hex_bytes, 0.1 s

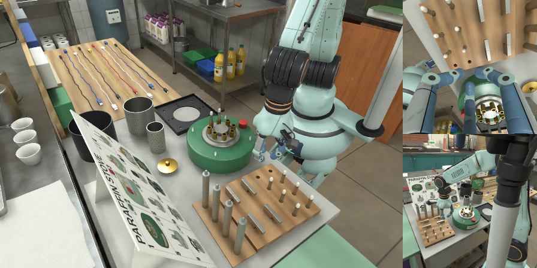R 176 489 504, 0 100 1, -96 0 27, 22, tips 0 -19 146, 16 10 146, -16 9 146. Base. Camera 627, 0 64 77, 100 0 0

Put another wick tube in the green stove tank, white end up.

83A7B28808037FD7E9D8E800800800800800800800800800800800800
